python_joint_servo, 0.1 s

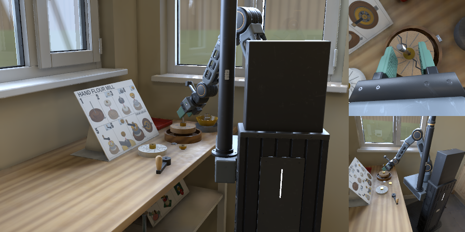R joints -48 19 133 0 -20 0, 376 345 905, 50 55 -67, 73 -68 0, 42. Torso joints 463. Base. Camera -1286 192 1274, 97 12 -22, 12 -99 0
arm.servo_j([-0.829, 0.334, 2.317, -0.001, -0.347, 0.006])
arm.gripper.move(0.042)
torso.move(0.463)
base.move(0.000, 0.000, 0.000)

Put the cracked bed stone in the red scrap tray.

arm.servo_j([-0.829, 0.338, 2.315, 0.001, -0.348, 0.005])
